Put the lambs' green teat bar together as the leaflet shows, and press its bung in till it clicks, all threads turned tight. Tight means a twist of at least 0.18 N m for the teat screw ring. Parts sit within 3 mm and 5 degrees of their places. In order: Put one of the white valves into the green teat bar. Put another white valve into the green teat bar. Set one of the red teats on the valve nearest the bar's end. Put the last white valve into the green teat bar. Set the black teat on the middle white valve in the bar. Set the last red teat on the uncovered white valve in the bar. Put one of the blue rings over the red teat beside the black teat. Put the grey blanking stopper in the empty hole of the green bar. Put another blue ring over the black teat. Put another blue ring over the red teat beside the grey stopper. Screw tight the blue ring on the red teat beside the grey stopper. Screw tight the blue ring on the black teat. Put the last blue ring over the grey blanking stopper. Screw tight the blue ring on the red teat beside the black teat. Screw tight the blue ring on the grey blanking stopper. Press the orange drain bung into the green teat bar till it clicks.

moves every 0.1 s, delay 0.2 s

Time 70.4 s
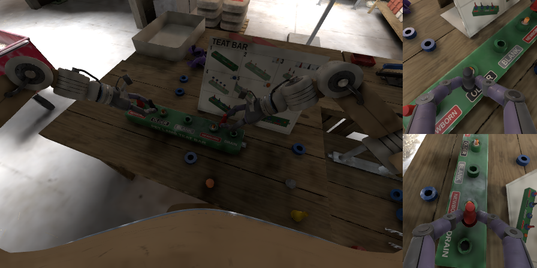C558 R520607331433572519528500596016t500483646i500516646e605570285 L451607348561572533547500412016t500515646i500482646e380563279 E500557

R480504505 L520503507
R485504503 L516503505
R491505501 L510504502
R496506500 L505506500
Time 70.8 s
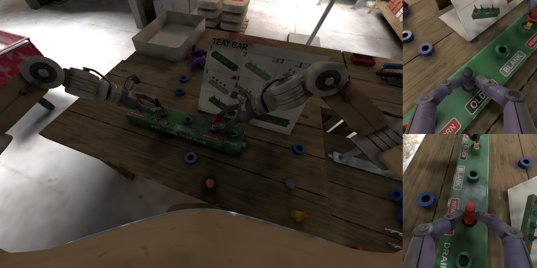C558 R514608332433572519527500596016t500483646i500516646e601571287 L456608350562572533547500412016t500515646i500482646e384564282 E500557

R498507499 L502507499
R500506499 L501506499
R501505499 L500505499
R501504499 L500503499
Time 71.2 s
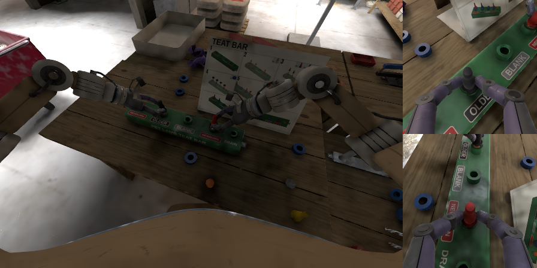C558 R512611333433572519527500596016t500483646i500516646e598573287 L458611351561572533547500412016t500515646i500482646e386566283 E500557

L501501499
hold
hold
hold
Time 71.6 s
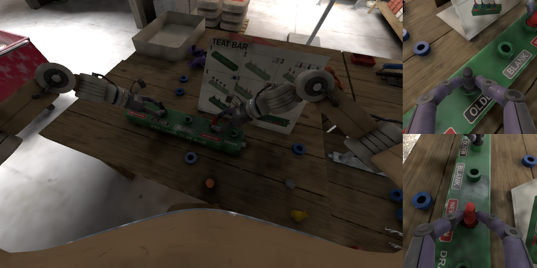C558 R512613333433572519527500596016t500483646i500516646e598574287 L458613351561572533547500412016t500515646i500482646e386566283 E500557

R501499498500501500500t500502499i500498499 L500498498500499500500t500498499i500503499
R501499498500502500500t500499500i500499500 L500498498500498500500t500501500i500501500
Rt500498500i500502500 L501498499500498500500t500502500i500498500
R501497498t500496500i500504500e502497501 L500498499t500504500i500496500
R508490497500501499500t500490500i500511500e507492502 L496493496t500512500i500489500
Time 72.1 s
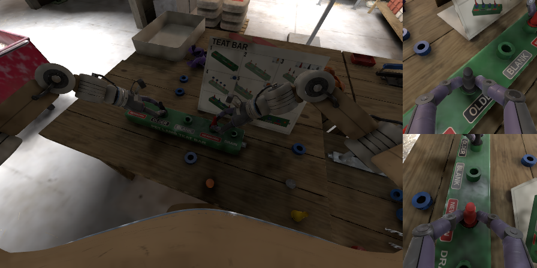C558 R512613333434572520529500596017t500483646i500516646e599574286 L458613351561572534548500412017t500516646i500482646e386567282 E500557

R517483496500501498500t500490500i500512500 L490486493t500522500i500478500
R529479496499500497500i500509500e521479500 L485478491t500524500i500477500
R537481497499500496500i500504500e526474498 L482475489i500484500
R536490500499500497500 L484477490
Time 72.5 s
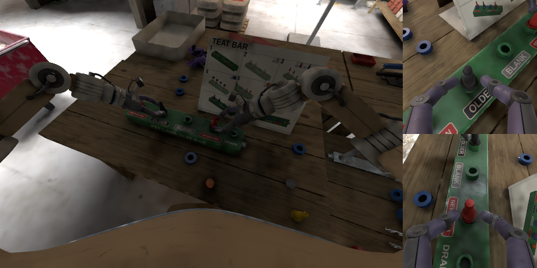C558 R515610332435573521530500595035t500473646i500525646e602571286 L457610350561572534549500413041t500529646i500471647e384566281 E500557

R528500502499500498500 L488483492
R516504502 L494490496
R506501500500500499500 L498496498
R500499499
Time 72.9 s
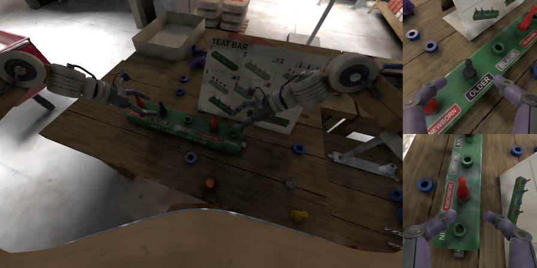C558 R528606332438576520530500595041t500471646i500529646e611564285 L450602347561572534549501413073t500545646i500456647e379561279 E500557

hold
hold
B500502494
B500507483
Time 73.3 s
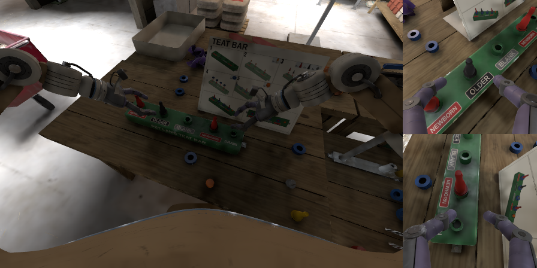C558 R530607333439576520530500595041t500471646i500529646e611564284 L449601346561572534549500413073t500545646i500455647e379561278 E500557

B500513469
B500519456
B500523445
B500527436
